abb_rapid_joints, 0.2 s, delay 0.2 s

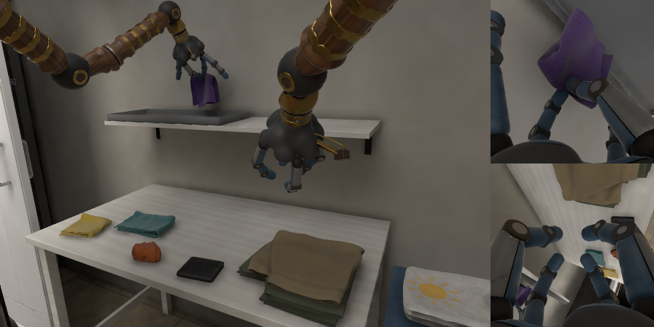R joints 95 87 -136 132 26 -26 -55, 481 -366 329, 54 30 -79, -55 83 -6, 46, tips 0 -33 179, 33 0 179, 0 33 179, -33 0 179. L joints 14 52 -29 79 15 -88 17, 971 197 556, 61 -1 -79, -79 1 -61, 3, tips 0 0 176, 119 0 176, -1 -23 177, -124 0 174. Torso joints 644. Base. Camera -216 -629 545, 85 45 -25, 46 -89 -3
T_ROB_R: MoveAbsJ [95.0,87.2,-135.8,132.3,25.6,-26.2,-55.0], vmax, fine, tool0;
T_ROB_R: g_MoveTo 45.8;
T_ROB_R: Set_thumb [0.0,-32.8,178.6];
T_ROB_R: Set_index [32.5,-0.2,178.7];
T_ROB_R: Set_middle [-0.2,32.6,178.7];
T_ROB_R: Set_ring [-32.9,-0.2,178.7];
T_ROB_L: MoveAbsJ [14.1,51.7,-28.9,79.2,15.0,-88.0,16.8], vmax, fine, tool0;
T_ROB_L: g_MoveTo 3.3;
T_ROB_L: Set_thumb [0.0,-0.3,176.0];
T_ROB_L: Set_index [119.4,0.3,176.0];
T_ROB_L: Set_middle [-1.1,-23.2,177.4];
T_ROB_L: Set_ring [-123.8,-0.1,174.3];
Set_torso [644.1];
Set_base [0.0,0.0,0.0];

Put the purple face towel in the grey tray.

T_ROB_R: g_MoveTo 45.9;
T_ROB_R: Set_thumb [0.0,-32.9,178.6];
T_ROB_R: Set_index [32.4,-0.5,178.4];
T_ROB_R: Set_middle [-0.2,33.0,179.0];
T_ROB_R: Set_ring [-33.4,-0.2,178.9];
T_ROB_L: MoveAbsJ [14.5,50.2,-29.0,78.4,14.4,-85.4,16.2], vmax, fine, tool0;
T_ROB_L: g_MoveTo 0.0;
T_ROB_L: Set_thumb [0.0,-9.6,169.7];
T_ROB_L: Set_index [119.5,0.3,176.0];
T_ROB_L: Set_middle [0.2,-5.9,168.1];
T_ROB_L: Set_ring [-129.4,0.0,170.4];
Set_base [0.1,-0.1,0.0];
